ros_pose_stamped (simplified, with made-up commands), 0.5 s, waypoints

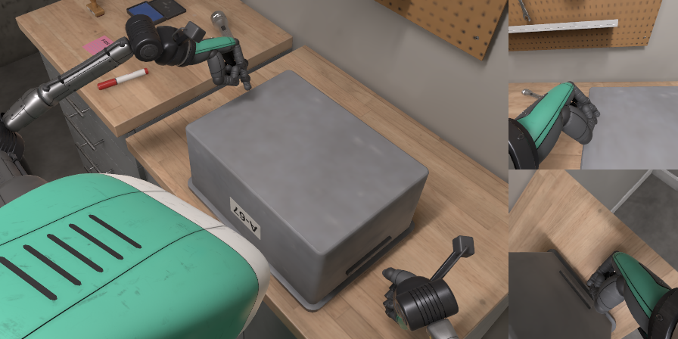R 485 -50 934, 18 83 -53, 41 -55 -72, 0, tips 21 44 80, 17 48 125, 6 44 75, -10 40 66, -22 39 60. L 496 359 1096, 29 -50 -82, -93 -34 -13, 0, tips 21 -44 80, 18 -45 124, 6 -44 74, -10 -40 66, -22 -39 59. Camera 22 -251 1749, 41 50 -76, 77 -63 0
right_pose: {position: {x: 0.4853, y: -0.0495, z: 0.9343}, orientation: {x: -0.863, y: -0.147, z: -0.180, w: 0.449}}
right_gripper: {position: 0.0000}
right_thumb: {thumb_x: 0.0209, thumb_y: 0.0441, thumb_z: 0.0805}
right_index: {index_x: 0.0172, index_y: 0.0478, index_z: 0.1245}
right_middle: {middle_x: 0.0063, middle_y: 0.0437, middle_z: 0.0746}
right_ring: {ring_x: -0.0099, ring_y: 0.0400, ring_z: 0.0663}
right_little: {little_x: -0.0223, little_y: 0.0390, little_z: 0.0596}
left_pose: {position: {x: 0.4962, y: 0.3594, z: 1.0957}, orientation: {x: 0.770, y: -0.561, z: 0.278, w: 0.121}}
left_gripper: {position: 0.0000}
left_thumb: {thumb_x: 0.0208, thumb_y: -0.0435, thumb_z: 0.0804}
left_index: {index_x: 0.0179, index_y: -0.0454, index_z: 0.1238}
left_middle: {middle_x: 0.0057, middle_y: -0.0437, middle_z: 0.0742}
left_ring: {ring_x: -0.0100, ring_y: -0.0402, ring_z: 0.0657}
left_little: {little_x: -0.0222, little_y: -0.0386, little_z: 0.0595}

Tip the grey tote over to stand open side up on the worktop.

right_pose: {position: {x: 0.4851, y: -0.0490, z: 0.9341}, orientation: {x: -0.863, y: -0.147, z: -0.180, w: 0.449}}
right_thumb: {thumb_x: 0.0208, thumb_y: 0.0440, thumb_z: 0.0804}
right_index: {index_x: 0.0171, index_y: 0.0476, index_z: 0.1246}
right_middle: {middle_x: 0.0058, middle_y: 0.0437, middle_z: 0.0745}
right_ring: {ring_x: -0.0100, ring_y: 0.0400, ring_z: 0.0659}
right_little: {little_x: -0.0221, little_y: 0.0386, little_z: 0.0603}
left_pose: {position: {x: 0.4857, y: 0.4178, z: 1.0960}, orientation: {x: 0.829, y: -0.434, z: 0.262, w: 0.238}}
left_thumb: {thumb_x: 0.0223, thumb_y: -0.0454, thumb_z: 0.0811}
left_index: {index_x: 0.0169, index_y: -0.0470, index_z: 0.1246}
left_middle: {middle_x: 0.0061, middle_y: -0.0434, middle_z: 0.0748}
left_ring: {ring_x: -0.0101, ring_y: -0.0402, ring_z: 0.0657}
left_little: {little_x: -0.0221, little_y: -0.0386, little_z: 0.0594}
